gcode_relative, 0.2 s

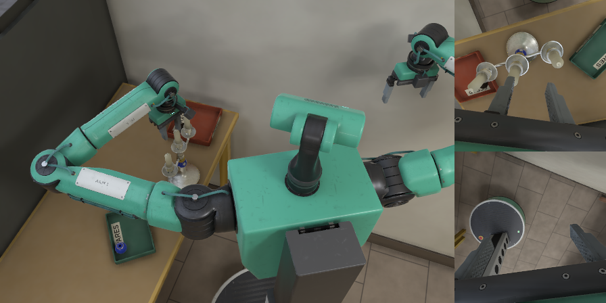R 354 -415 1231, 0 0 -100, 0 -100 0, 110. L 444 290 1113, 1 0 -100, -57 82 -1, 45. Base. Camera -460 257 2207, 58 -9 -81, -17 -98 -1

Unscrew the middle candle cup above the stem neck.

T2 G91 G1 X12.4 Y-7.0 Z-1.3 A-0.2 B0.0 C-20.9 S44.6
